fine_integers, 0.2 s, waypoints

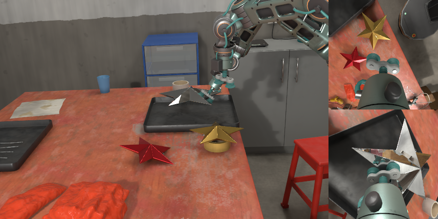R 585 -396 94, 60 16 -78, 78 -35 52, 0. L 528 -27 275, 0 -11 -99, -70 71 -8, 40. Camera 613 1114 639, 10 -93 -36, -99 -8 -7
58524,-39640,9421,22260,16312,8956,0,52795,-2698,27461,11695,-28624,1620,4000

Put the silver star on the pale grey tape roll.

58849,-40809,11409,22361,16506,8787,0,52832,-2733,27434,11696,-28625,1618,4000
